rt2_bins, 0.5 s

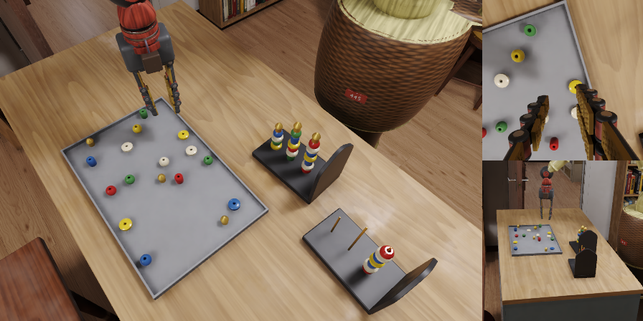R 588 -336 126, -1 1 -100, -83 55 1, 35. Base. Camera 920 93 668, -46 -31 -83, -55 84 0

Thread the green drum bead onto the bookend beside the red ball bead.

0 121 57 104 128 128 125 188 128 128 128
